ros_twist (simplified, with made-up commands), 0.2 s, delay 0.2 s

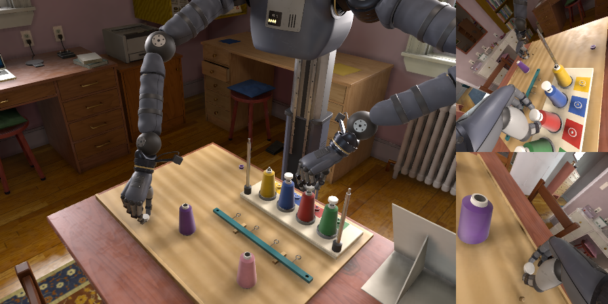R 609 -135 31, 0 0 -100, 92 40 0, 11, tips 15 27 125, 15 64 126, 6 43 74, -10 40 66, -21 39 59. L 301 242 152, 0 0 -100, -69 73 0, 14, tips 15 -27 124, 15 -68 125, 7 -45 63, -10 -42 56, -22 -42 51. Base. Camera 1048 582 746, -65 -56 -52, -65 76 -1

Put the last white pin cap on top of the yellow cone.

right_twist: {linear: {x: 0.000, y: 0.000, z: 0.000}, angular: {x: 0.00, y: 0.00, z: 0.00}}
right_gripper: {position: 0.000}
right_thumb: {thumb_x: 0.000, thumb_y: 0.011, thumb_z: -0.002}
right_index: {index_x: 0.000, index_y: -0.006, index_z: 0.000}
right_middle: {middle_x: 0.000, middle_y: 0.001, middle_z: -0.008}
right_ring: {ring_x: 0.000, ring_y: 0.000, ring_z: -0.006}
right_little: {little_x: 0.005, little_y: 0.000, little_z: -0.001}
left_twist: {linear: {x: -0.001, y: -0.004, z: 0.020}, angular: {x: 0.00, y: 0.00, z: 0.00}}
left_gripper: {position: 0.019}
left_thumb: {thumb_x: 0.000, thumb_y: 0.000, thumb_z: 0.000}
left_index: {index_x: 0.000, index_y: 0.000, index_z: 0.000}
left_middle: {middle_x: 0.000, middle_y: 0.000, middle_z: 0.026}
left_ring: {ring_x: 0.000, ring_y: 0.005, ring_z: 0.026}
left_little: {little_x: 0.005, little_y: 0.015, little_z: 0.016}
cmd_vel: {linear: {x: 0.000, y: 0.000}, angular: {z: 0.00}}
